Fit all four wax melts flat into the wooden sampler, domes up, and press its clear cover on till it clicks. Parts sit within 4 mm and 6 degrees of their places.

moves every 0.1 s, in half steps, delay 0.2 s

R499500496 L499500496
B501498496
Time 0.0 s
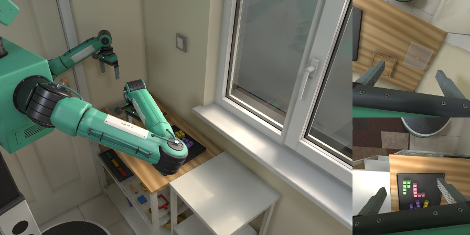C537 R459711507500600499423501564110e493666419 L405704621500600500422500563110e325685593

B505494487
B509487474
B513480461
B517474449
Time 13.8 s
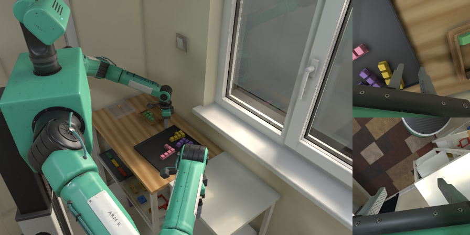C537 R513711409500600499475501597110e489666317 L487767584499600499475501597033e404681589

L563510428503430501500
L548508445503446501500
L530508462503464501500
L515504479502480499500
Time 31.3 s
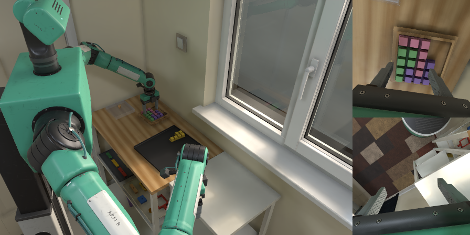C537 R513711409500600499475501597110e489666317 L462767621500600500579500561092e388662599

L567500416500506500500
L567498416500506500500
L569498415500506500500
L566502414500506500500
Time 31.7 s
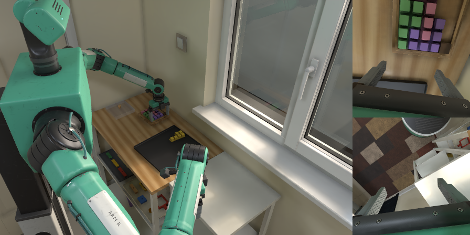C537 R513711410500600499475501597110e489666317 L477767603500600500582500558105e396670596

L566506414500506500500
L561506422500506500500
L553506432500506500500e551526476
L542506447
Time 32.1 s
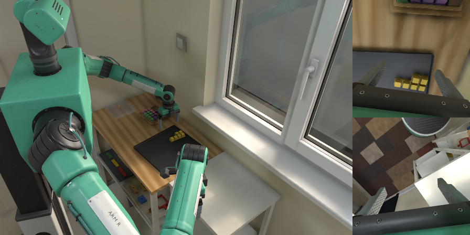C537 R513711409500600499475501597110e489666317 L491768586499600500584500554105e408678590

L525504465503502501500
L511502481
L503500491
hold
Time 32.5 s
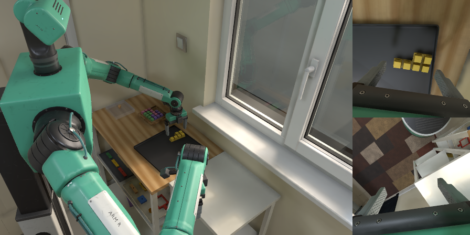C537 R513711409500600499475501597110e489666317 L499769576499600501585500552105e415681587

hold
hold
L501508497
L502516496
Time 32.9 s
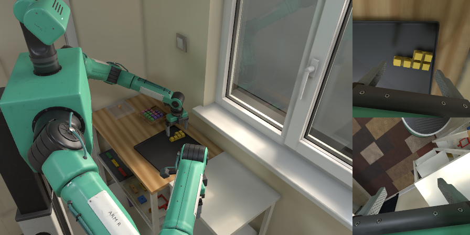C537 R513711410500600499475501597110e489666317 L499769576499600501585500552105e415681587

L501524494
L499528496499498498500
L499526496
L499520496500500500500
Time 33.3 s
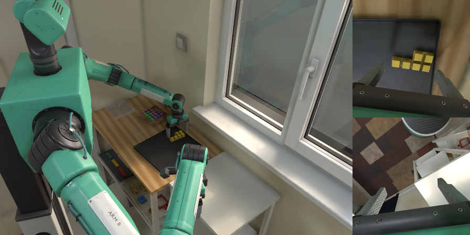C537 R513711409500600499475501597110e489666317 L500774576499600501585500552105e416684585

L498512497
L498506497
L498502497
hold
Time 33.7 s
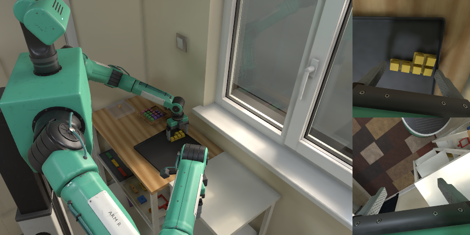C537 R513711409500600499475501597110e489666317 L500777575499600501585500552105e416685584

L498500497500500500482
hold
hold
hold
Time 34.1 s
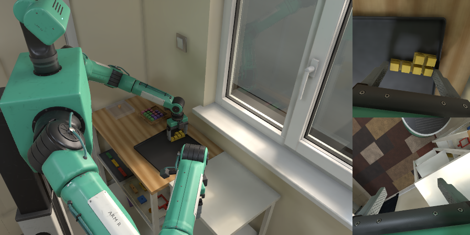C537 R513711409500600499475501597110e489666317 L500777575499600500585500552090e416685584

hold
L499500498500500500496
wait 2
L498500497
L498498497
L498492497
L497482499
L494464506500492500500
L489452519500482500500
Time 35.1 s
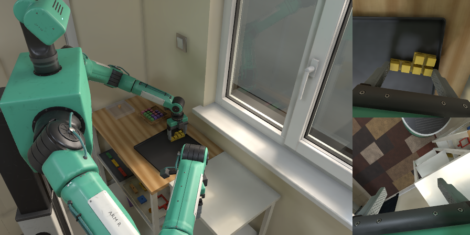C537 R513711410500600499475501597110e489666317 L500776575499600500585500552089e416684585

L478452540500466500500
L467462562500450500500
L458476582500436500500
L453490593500428500500
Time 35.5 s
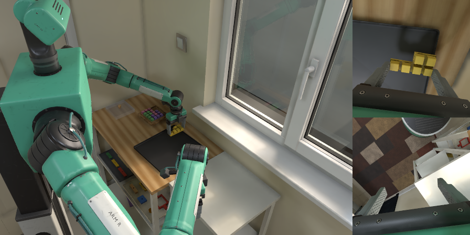C537 R513711409500600499475501597110e489666317 L497767582499600501574500567089e410679590

L450498599500424500500
L451500597500424500500e471482514
L449500598500422500500e479484511
L450502599500422500500e484490505
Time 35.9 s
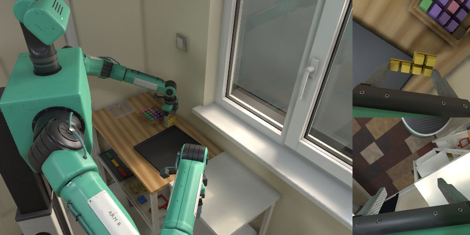C537 R513711410500600499475501597110e489666317 L487765603499600500529500596089e401674593

L449504598500422500500
L451506597503424501500
L455510584503432501500
L462510570502442499500
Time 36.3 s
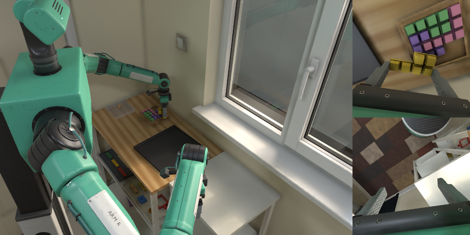C537 R513711409500600499475501597110e489666317 L477765625500600500472500596089e397671595

L474506548502458499500
L482502528503476501500
L490500511503488501500
hold
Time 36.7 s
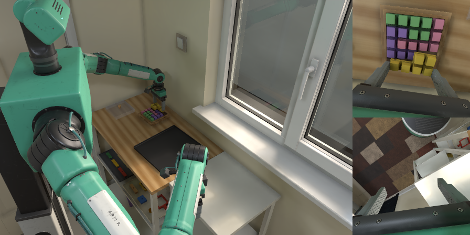C537 R513711410500600499475501597110e489666317 L470767639500600500438500579089e397672595

hold
hold
hold
L499502496
L502506496
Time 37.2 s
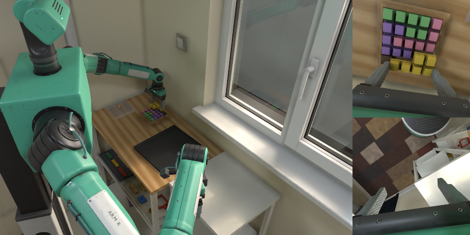C537 R513711409500600499475501597110e489666317 L470767640500600501436499577089e397672595

L501510497498500501500
L499512496
L498512497
L497512495
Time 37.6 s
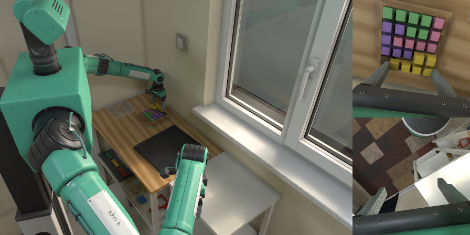C537 R513711409500600499475501597110e489666317 L470770640499600500436499577089e399674594

L497510495
L498508497
L498506497
L498506497
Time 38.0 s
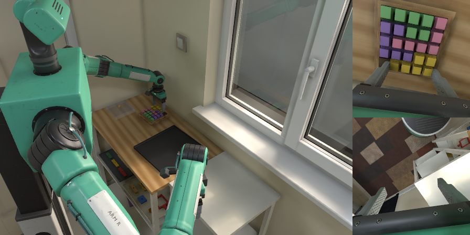C537 R513711410500600499475501597110e489666317 L470772640499600500436499577089e400675593

L498504497
hold
hold
L498500497500502500510
hold
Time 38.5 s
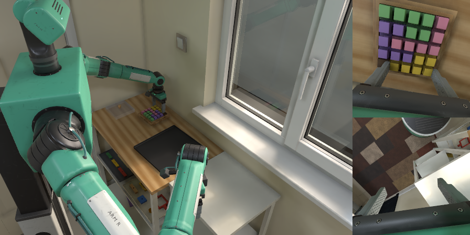C537 R513711409500600499475501597110e489666317 L470773640499600500436499577089e400676592

hold
hold
L498496497
L498490497
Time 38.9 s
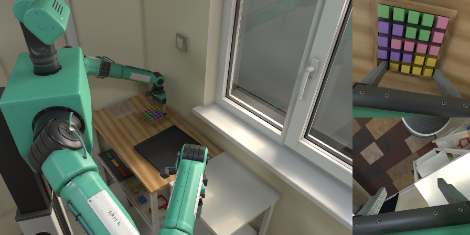C537 R513711410500600499475501597110e489666317 L470774640499600500437499577099e401676592

L493478497
L484468498
L467466500502498499460
L445472500501500497460
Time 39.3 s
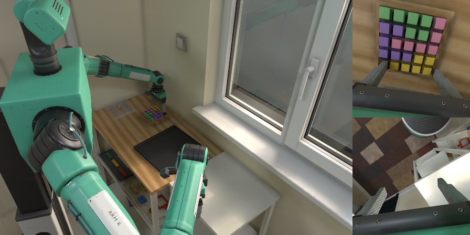C537 R513711410500600499475501597110e489666317 L469770640499600500437499577099e398674594

L422480501500500500460
L404490503500500500462e447462513
L395498504e446454512
L392498506
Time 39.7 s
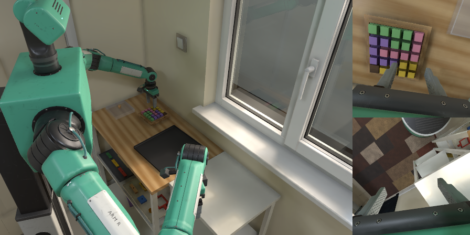C537 R513711410500600499475501597110e489666317 L454766641500600500436499577045e384664598

L392498503
L391498504500502500500
L390498503
L391498502
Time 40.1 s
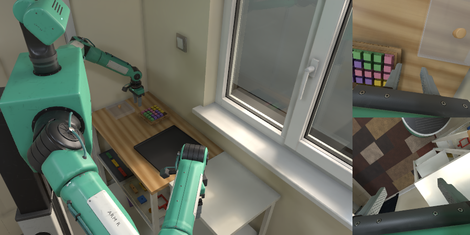C537 R513711409500600499475501597110e489666317 L431766642500600500437500578040e373648601

L398498502
L411500503
L432500501
L456500498
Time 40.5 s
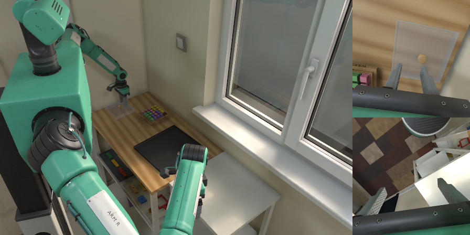C537 R513711409500600499475501597110e489666317 L410766644500600500437500578040e371635602

L476498499
L491498497
hold
hold
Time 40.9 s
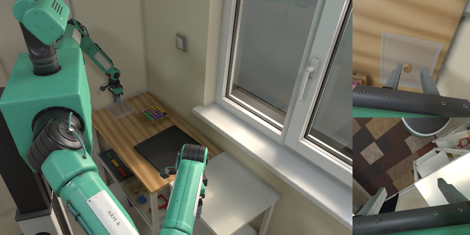C537 R513711409500600499475501597110e489666317 L404766644500600500437500578040e371631602

hold
L505506497
L512514497
L515524497
L515528497
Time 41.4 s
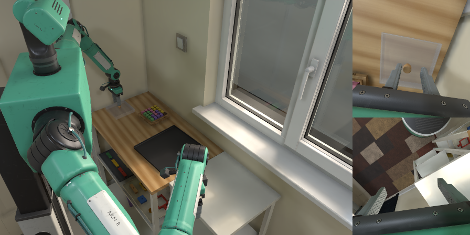C537 R513711409500600499475501597110e489666317 L404767644500600500437500578040e371634602

L508526495501500502500
L502518496
L499510498
L499504498
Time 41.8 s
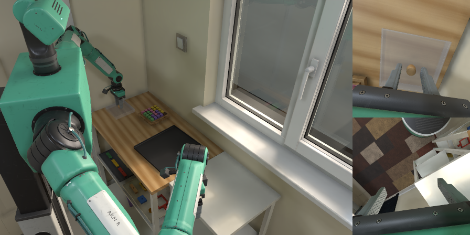C537 R513711410500600499475501597110e489666317 L407773644499600500437499578040e369642601

hold
hold
L499498496500500500472
hold
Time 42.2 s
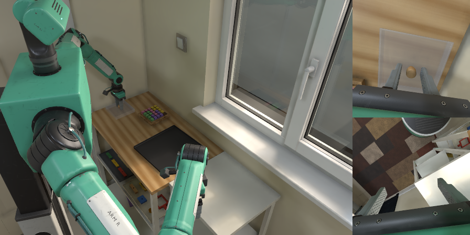C537 R513711409500600499475501597110e489666317 L407774644499600500437499578040e369643601

hold
hold
hold
hold
L499498498502500499490
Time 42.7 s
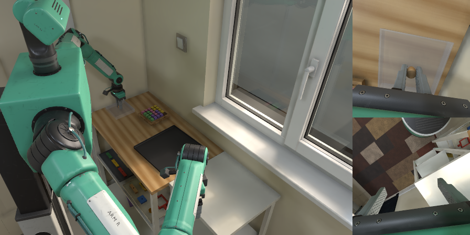C537 R513711409500600499475501597110e489666317 L407774644499600500437500578019e369643601

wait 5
L501490497
L502480496
L508462495
L521452491
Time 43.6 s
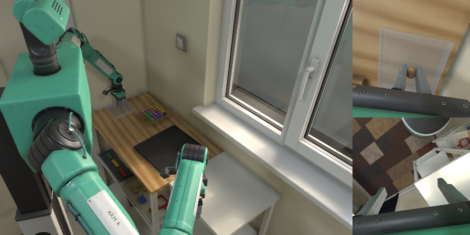C537 R513711410500600499475501597110e489666317 L407772644499600500437499578019e369641601

L545450488
L566458481
L589474476
L601488472500498500500
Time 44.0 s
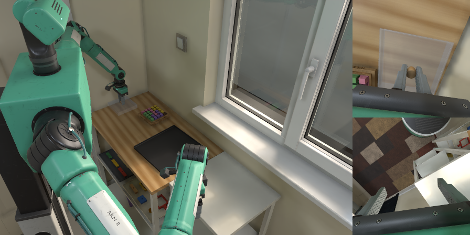C537 R513711409500600499475501597110e489666317 L416763642499600500437499578019e371634602

L605496470
L607498471
L609502470
L604504468500498500500
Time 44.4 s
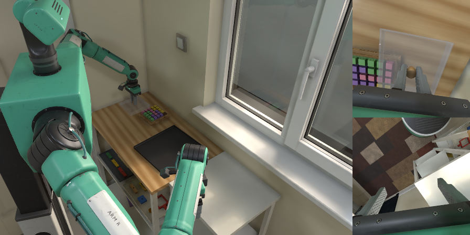C537 R513711410500600499475501597110e489666317 L438762637499600500436499577019e373648601

L596504471
L579506475
L555506481
L532502487
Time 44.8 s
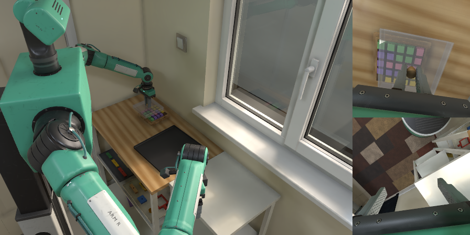C537 R513711410500600499475501597110e489666317 L458763631499600500436499577019e383664598

L513500494
L502498496
hold
hold
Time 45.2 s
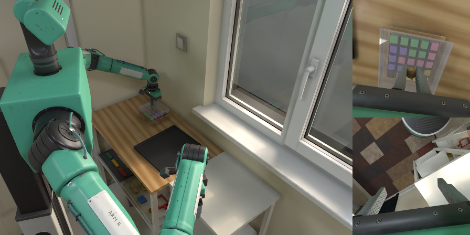C537 R513711409500600499475501597110e489666317 L463764630499600500436499577019e386667597

hold
hold
L496498498
hold
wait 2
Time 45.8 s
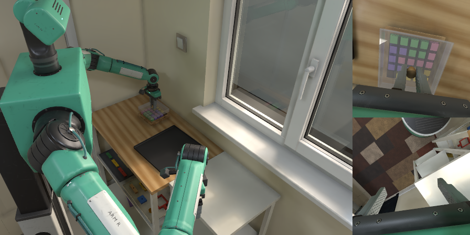C537 R513711409500600499475501597110e489666317 L463764630499600500436500577019e386667597

L498502497
L498506497
L497512495
L497514495
L498514494
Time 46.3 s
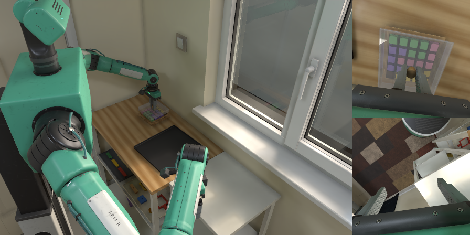C537 R513711409500600499475501597110e489666317 L462765630499600500436499577019e386668597

L499512496
L499512498502498499500
L499510498
L498508497
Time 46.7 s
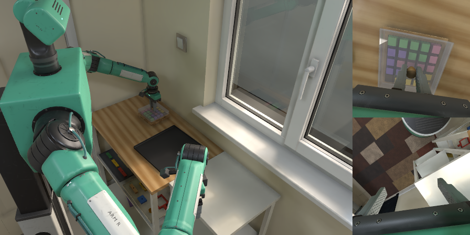C537 R513711410500600499475501597110e489666317 L462768630499600500435499576019e387670596

L498504497
L498502497
hold
hold
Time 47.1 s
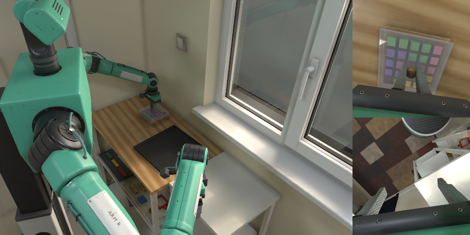C537 R513711409500600499475501597110e489666317 L462770630499600500435499576019e387671595

L498504497
L498510497
L498516497
L498522497
L498528497
L498532497
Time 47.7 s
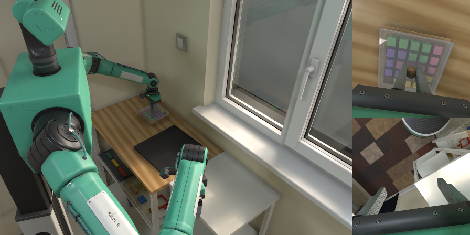C537 R513711409500600499475501597110e489666317 L463770630500600500435499576019e388671595

L497536495
L497536495
hold
hold
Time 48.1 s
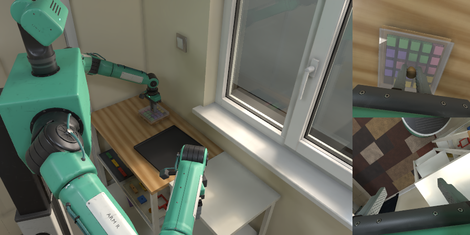C537 R513711409500600499475501597110e489666318 L463770630500600501435499576019e388672595

L495524496
L495514496
L497506495
L498500497498500501517e512502500
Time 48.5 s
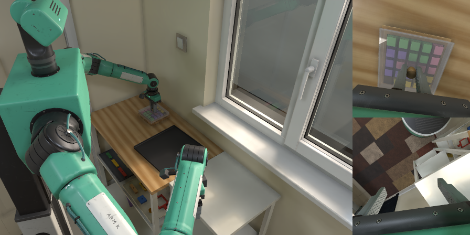C537 R513711409500600499475501597110e489666318 L463770630500600501435499576019e388672595

hold
hold
hold
L495498496
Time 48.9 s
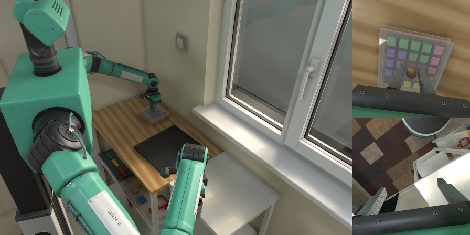C537 R513711410500600499475501597110e489666317 L463770630499600500435500576036e388670596

L496492498
L498482497500500500534
L501466497
L501452497
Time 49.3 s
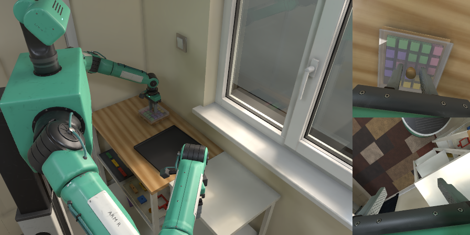C537 R513711410500600499475501597110e489666317 L462770630499600500435500576036e387669596

L499440498
L498432497
L498436497
L498446497
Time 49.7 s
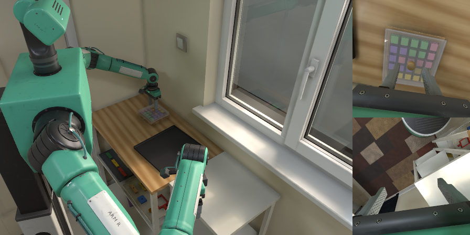C537 R513711409500600499475501597110e489666317 L462759630499600500435500576069e384662599

L498462497
L499476498
L501488497
hold
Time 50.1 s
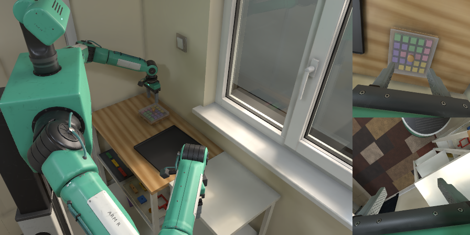C537 R513711409500600499475501597110e489666317 L462749630499600500435500576070e382656600

hold
hold
hold
L498500497
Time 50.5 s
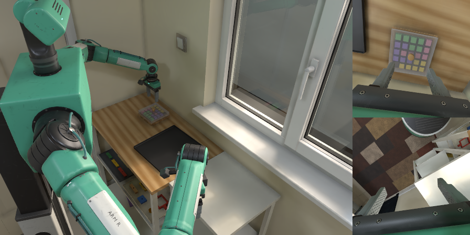C537 R513711410500600499475501597110e489666317 L462748630499600500435500576070e382656600

hold
hold
hold
hold
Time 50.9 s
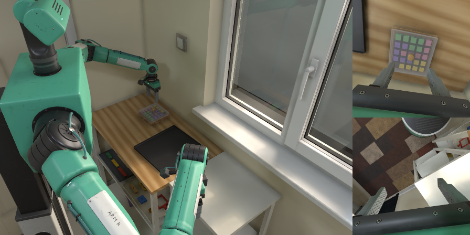C537 R513711409500600499475501597110e489666317 L462748630499600500435500576070e382656600

hold
hold
hold
hold
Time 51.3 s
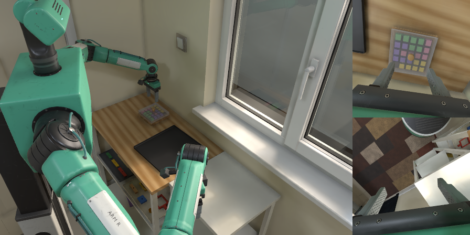C537 R513711409500600499475501597110e489666317 L462748630499600500435500576070e382656600

done
